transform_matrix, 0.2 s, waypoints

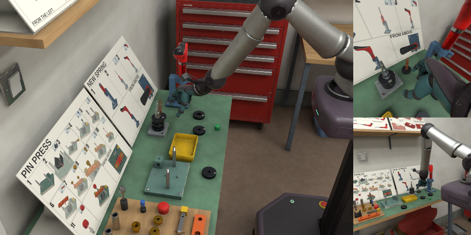R 654 -53 81, 41 23 -88, 49 -87 1, 41, tips 15 9 125, 15 85 125, 6 43 74, -10 40 65, -22 39 60. Camera 468 1112 895, 12 -80 -59, -99 -15 0
matrix: 0.767 0.494 0.409 0.654 0.439 -0.869 0.227 -0.053 0.468 0.006 -0.884 0.081; gripper: 0.041; thumb: 0.015 0.009 0.125; index: 0.015 0.085 0.125; middle: 0.006 0.043 0.074; ring: -0.010 0.040 0.065; little: -0.022 0.039 0.060

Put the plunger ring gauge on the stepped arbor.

matrix: 0.766 0.497 0.407 0.605 0.440 -0.868 0.231 -0.091 0.468 0.002 -0.884 0.080; index: 0.015 0.086 0.125; ring: -0.010 0.040 0.066; little: -0.021 0.040 0.059
